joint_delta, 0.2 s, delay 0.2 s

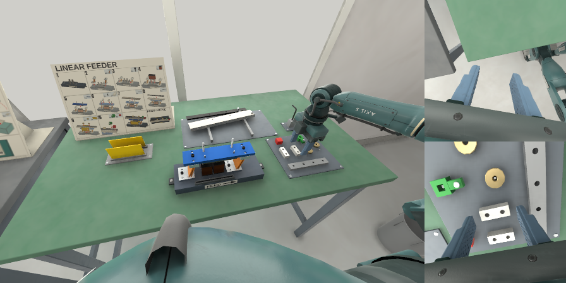R joints 74 67 -85 87 -95 81 110, 466 -424 43, -1 0 -100, -100 -1 1, 60. L joints 122 90 -101 118 99 -107 4, 329 413 233, 1 0 -100, -43 -90 -1, 45. Torso joints 384. Base. Head -11 45. Camera 109 -16 495, 69 -14 -71, -19 -98 0

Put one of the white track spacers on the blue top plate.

R496499498502495494506500 B500500500
